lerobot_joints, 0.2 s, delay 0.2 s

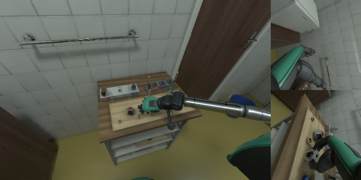R joints 42 71 -66 119 51 -31 -22, 452 -204 40, 40 -15 -90, 37 93 0, 38, tips 15 19 124, 24 72 126, 6 73 125, -10 40 61, -21 40 55. L joints -15 16 95 141 97 -79 94, 246 471 440, 85 -50 17, -53 -75 41, 96, tips 15 12 123, 21 -106 124, 4 -106 125, -13 -107 122, -28 -104 102. Torso joints 271. Base. Head -16 38. Camera 125 -24 549, 69 -22 -69, -27 -96 3
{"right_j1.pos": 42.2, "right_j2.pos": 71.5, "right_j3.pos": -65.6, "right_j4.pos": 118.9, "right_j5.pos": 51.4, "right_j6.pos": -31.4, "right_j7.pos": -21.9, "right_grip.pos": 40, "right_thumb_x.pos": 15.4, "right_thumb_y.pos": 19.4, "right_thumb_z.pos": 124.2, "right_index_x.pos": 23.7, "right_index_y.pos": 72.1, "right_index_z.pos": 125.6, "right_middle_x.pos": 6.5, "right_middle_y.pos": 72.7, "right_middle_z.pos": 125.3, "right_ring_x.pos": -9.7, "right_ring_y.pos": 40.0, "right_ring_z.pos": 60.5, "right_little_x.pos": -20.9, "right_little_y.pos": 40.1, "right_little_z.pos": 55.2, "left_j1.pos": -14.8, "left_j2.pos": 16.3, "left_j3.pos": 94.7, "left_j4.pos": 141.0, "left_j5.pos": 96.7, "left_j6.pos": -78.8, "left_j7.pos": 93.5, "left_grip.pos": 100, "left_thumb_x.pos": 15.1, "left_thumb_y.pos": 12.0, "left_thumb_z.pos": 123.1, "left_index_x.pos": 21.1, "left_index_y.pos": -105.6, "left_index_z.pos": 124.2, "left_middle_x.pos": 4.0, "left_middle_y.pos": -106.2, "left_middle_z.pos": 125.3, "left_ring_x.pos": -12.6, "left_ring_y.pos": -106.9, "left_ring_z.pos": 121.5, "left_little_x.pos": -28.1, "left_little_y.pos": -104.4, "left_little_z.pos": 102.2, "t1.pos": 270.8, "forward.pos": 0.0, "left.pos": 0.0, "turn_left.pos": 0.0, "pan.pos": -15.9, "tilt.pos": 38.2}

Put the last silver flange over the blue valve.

{"right_j1.pos": 44.8, "right_j2.pos": 72.1, "right_j3.pos": -64.1, "right_j4.pos": 121.0, "right_j5.pos": 54.7, "right_j6.pos": -34.8, "right_j7.pos": -22.5, "right_grip.pos": 24, "right_thumb_x.pos": 16.2, "right_thumb_y.pos": 33.8, "right_thumb_z.pos": 121.3, "right_index_x.pos": 22.8, "right_index_y.pos": 64.4, "right_index_z.pos": 124.3, "right_middle_x.pos": 6.3, "right_middle_y.pos": 65.0, "right_middle_z.pos": 123.2, "right_ring_x.pos": -9.7, "right_ring_y.pos": 41.0, "right_ring_z.pos": 56.7, "right_little_x.pos": -20.9, "right_little_y.pos": 40.2, "right_little_z.pos": 53.2, "left_j1.pos": -14.8, "left_j2.pos": 16.3, "left_j3.pos": 94.7, "left_j4.pos": 141.0, "left_j5.pos": 96.7, "left_j6.pos": -78.8, "left_j7.pos": 93.5, "left_grip.pos": 100, "left_thumb_x.pos": 15.0, "left_thumb_y.pos": 12.0, "left_thumb_z.pos": 123.1, "left_index_x.pos": 21.1, "left_index_y.pos": -105.6, "left_index_z.pos": 124.2, "left_middle_x.pos": 4.0, "left_middle_y.pos": -106.2, "left_middle_z.pos": 125.3, "left_ring_x.pos": -12.6, "left_ring_y.pos": -106.9, "left_ring_z.pos": 121.5, "left_little_x.pos": -28.1, "left_little_y.pos": -104.4, "left_little_z.pos": 102.2, "t1.pos": 270.8, "forward.pos": -0.1, "left.pos": -0.1, "turn_left.pos": 0.0, "pan.pos": -15.8, "tilt.pos": 38.2}
